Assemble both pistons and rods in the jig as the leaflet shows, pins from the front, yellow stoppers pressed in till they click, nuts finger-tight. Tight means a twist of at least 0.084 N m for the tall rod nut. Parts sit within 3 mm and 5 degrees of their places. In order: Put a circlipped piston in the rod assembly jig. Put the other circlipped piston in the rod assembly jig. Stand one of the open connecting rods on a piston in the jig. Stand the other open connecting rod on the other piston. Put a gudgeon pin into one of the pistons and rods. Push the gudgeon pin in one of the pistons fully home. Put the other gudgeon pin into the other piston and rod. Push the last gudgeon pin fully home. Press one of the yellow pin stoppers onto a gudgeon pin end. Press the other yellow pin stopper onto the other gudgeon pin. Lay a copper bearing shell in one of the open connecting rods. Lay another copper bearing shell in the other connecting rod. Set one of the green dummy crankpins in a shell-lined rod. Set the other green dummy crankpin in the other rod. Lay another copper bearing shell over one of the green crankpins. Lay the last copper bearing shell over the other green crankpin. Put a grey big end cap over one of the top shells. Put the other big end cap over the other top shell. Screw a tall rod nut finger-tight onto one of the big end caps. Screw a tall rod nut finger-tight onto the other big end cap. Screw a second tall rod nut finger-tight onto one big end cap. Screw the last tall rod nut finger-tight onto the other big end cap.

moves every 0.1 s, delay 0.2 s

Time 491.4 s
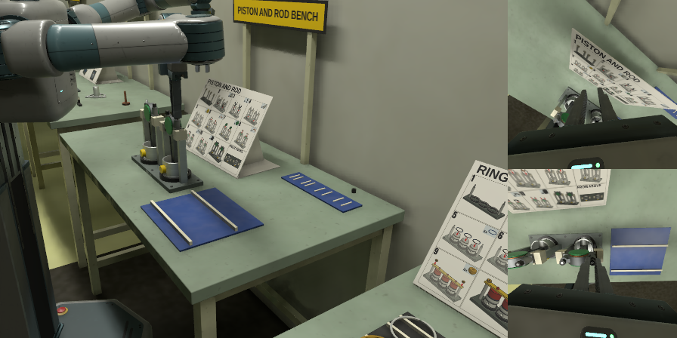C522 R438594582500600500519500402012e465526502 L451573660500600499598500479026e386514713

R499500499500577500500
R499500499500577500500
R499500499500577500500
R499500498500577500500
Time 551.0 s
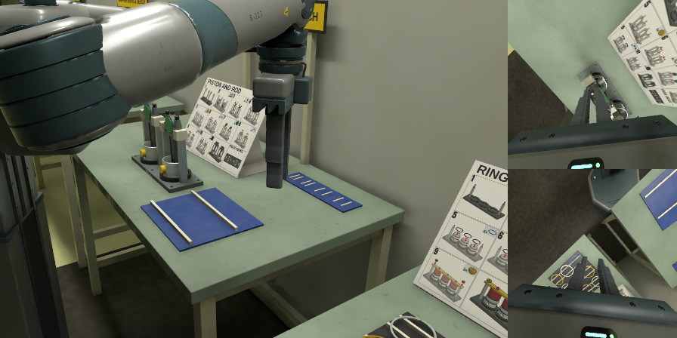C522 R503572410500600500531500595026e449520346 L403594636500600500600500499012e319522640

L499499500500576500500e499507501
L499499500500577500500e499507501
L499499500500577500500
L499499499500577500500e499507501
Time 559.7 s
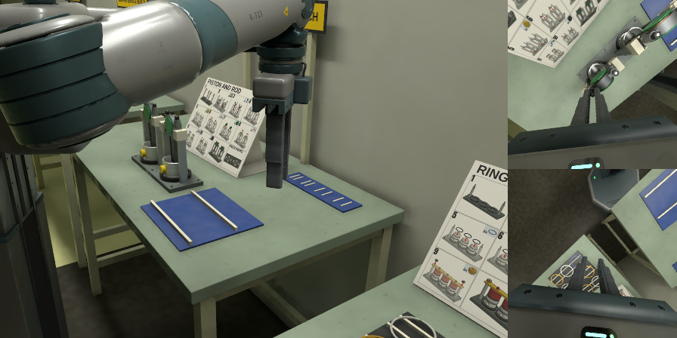C522 R503573410500600500531500595026e449520346 L403594636500600500485500401012e319526641

L499499500500576499500
L499499500500576499500e501509501
L499499500500576500500
L499499500500577499500e502508501
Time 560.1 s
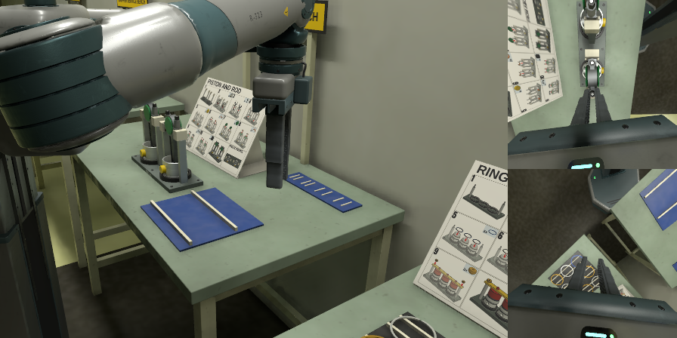C522 R503572410500600500531500595026e449520346 L403594636500600499413500451012e319529641

L499499500500577499500
L499499500500577499500e500508500
L499499500500576499500
L499499500500576499500e499508500
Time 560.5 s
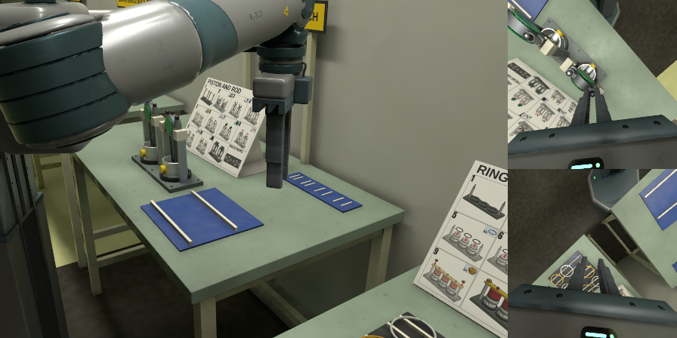C522 R503573410500600500531500595026e449520346 L403594636500600499404500529012e319531641

L499499500500566499500
L499499500500545499500
L499499500500525499500
hold
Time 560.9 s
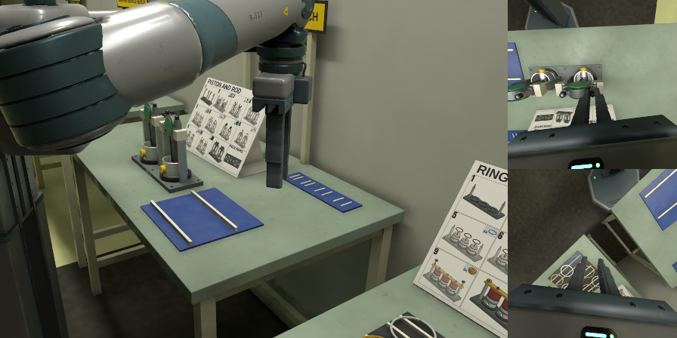C522 R503572410500600500531500595026e449520346 L403594636500600500451500587012e319532641

L500499499
hold
hold
hold
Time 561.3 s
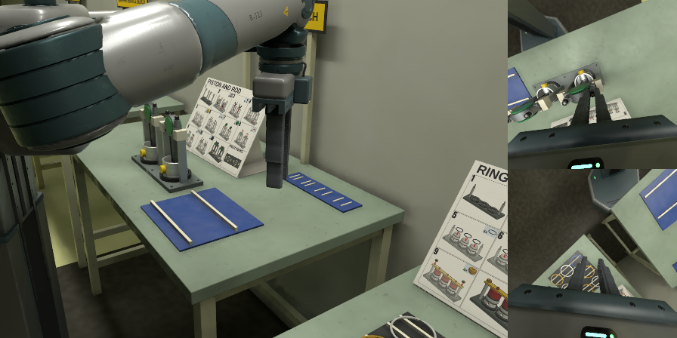C522 R503572410500600500531500595026e449520346 L403594636500600500464500593012e319532641

hold
hold
hold
hold
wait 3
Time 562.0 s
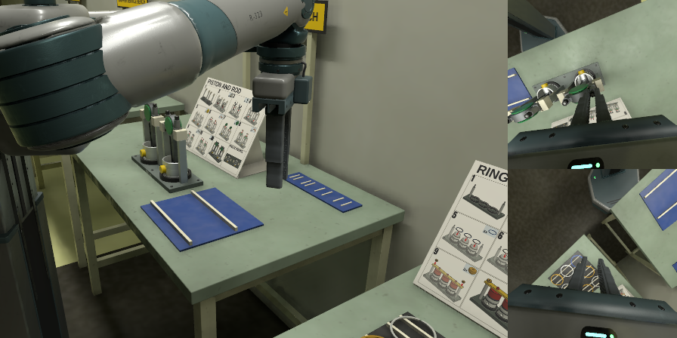C522 R503572410500600500531500595026e450520346 L403594636500600500464500593012e319532641

hold
hold
hold
hold
hold
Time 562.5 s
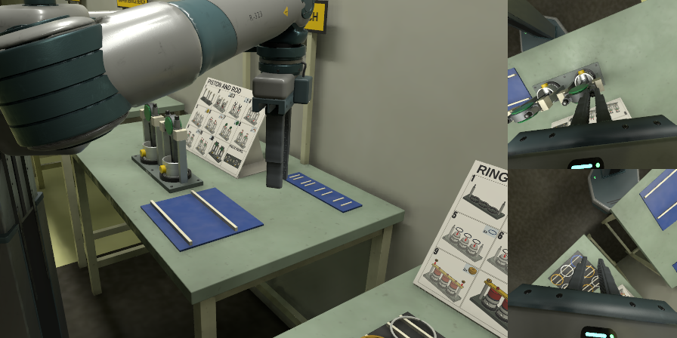C522 R503572410500600500531500595026e450520346 L403594636500600500464500593012e319532641

hold
hold
hold
L499499500500500500514
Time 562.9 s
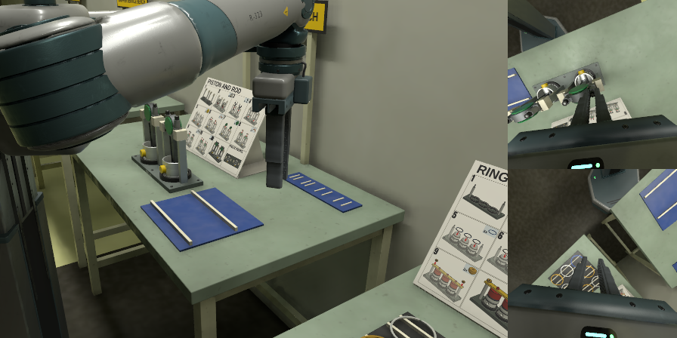C522 R503572410500600500531500595026e450520346 L403594636500600500464500593012e319532641

L499499500500500500509
hold
hold
L499499500500487499500e501503500
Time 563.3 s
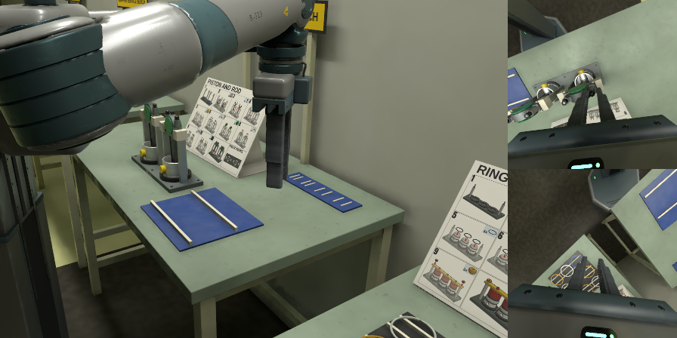C522 R503572410500600500531500595026e449520346 L404594636500600500464500593021e319532642

L499499500500465500500
L499500500500444500500e499497500
L499500499500430500500e500494500
L499500499500424500500e500497500
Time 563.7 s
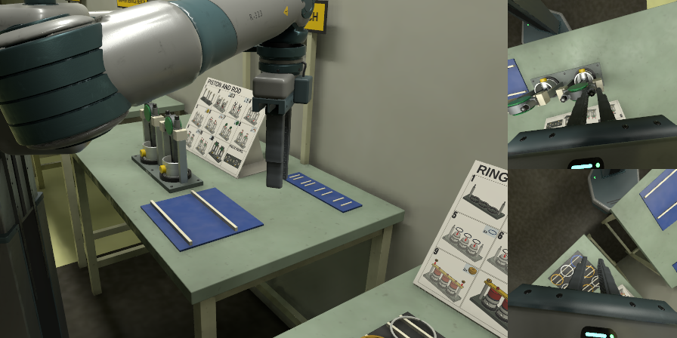C522 R503572410500600500531500595026e449520346 L403594636500600500441500580021e319532641

L499499499500422500500
L498499500500422500500e499495499
L498499500500422500500
L499499500500421500500e500495500
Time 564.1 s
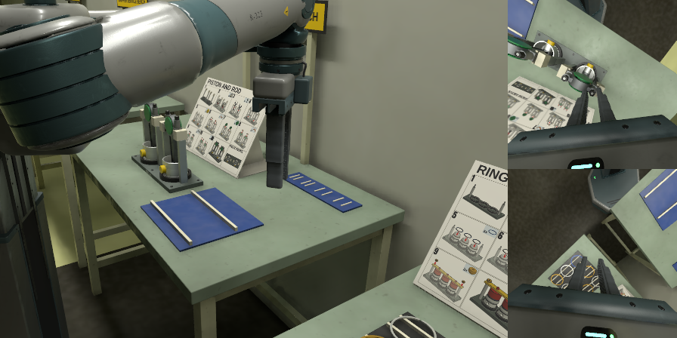C522 R503572410500600500531500595026e449520346 L403594636500600500401500513021e319530641

L499499499500421500500
L499499499500421500500e500495500
L499500499500421500500e500495500
L499499500500421500500
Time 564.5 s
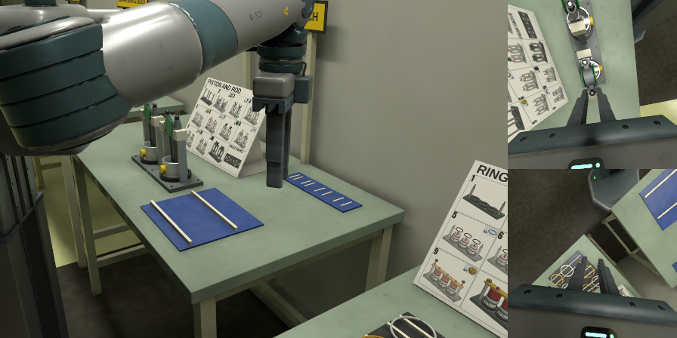C522 R503572410500600500531500595026e450520346 L403594636500600500417500444021e318529641

L499499500500421500500e503495501
L499500500499421500500
L499500500499421500500e500495500
L499500500500421500500e502494501
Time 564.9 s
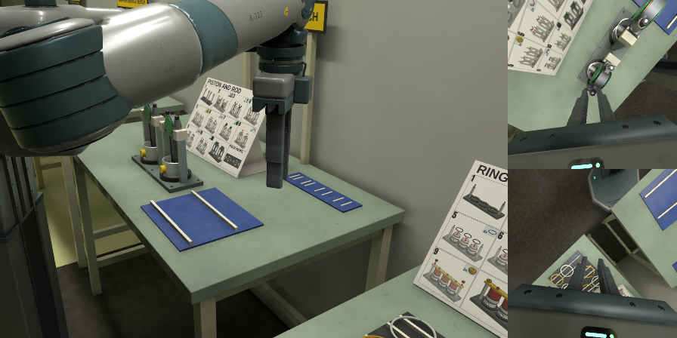C522 R503572410500600500531500595026e450520346 L403594636500600500496500400021e318526641

L499499499500421500500
L499499499500422500500e501494500
L499499499500421500500
L499499500500421500500e501495500
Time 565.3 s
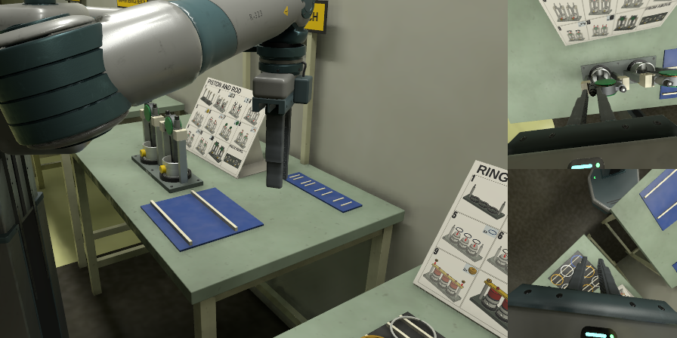C522 R503572410500600500531500595026e449520346 L403594636500600500564500423021e319525641

L499499500500421500500
L499499500500421500500e499495500
L499499500500421500500
L499499499500421499500e500496499
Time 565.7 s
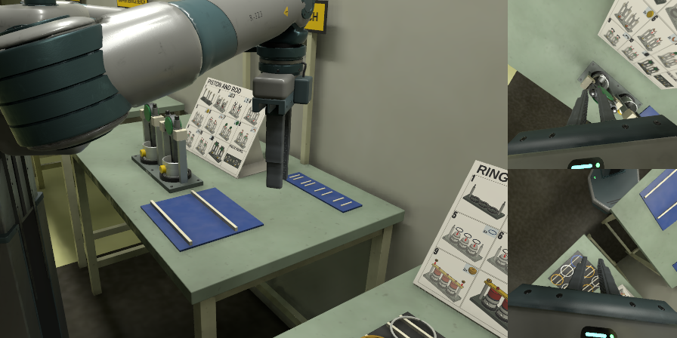C522 R503572410500600500531500595026e449520346 L403594636500600500600500505021e319522641

L499500499500430500500
L499500499500451499500
hold
hold
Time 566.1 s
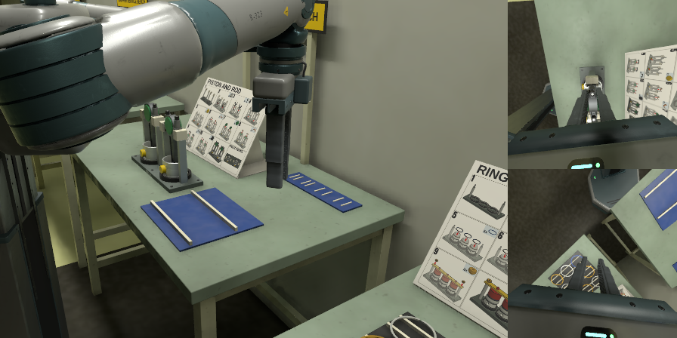C522 R503572410500600500531500595026e449520346 L403594636500600500570500572021e319520640

hold
hold
L499499500
L499499500500500500479
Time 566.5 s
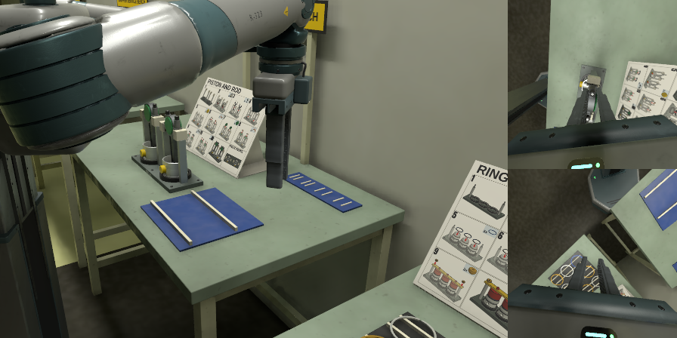C522 R503572410500600500531500595026e449520346 L403594636500600500562500578021e319520640

hold
hold
hold
L499499500500508500500
L499499500500529500500e500504501
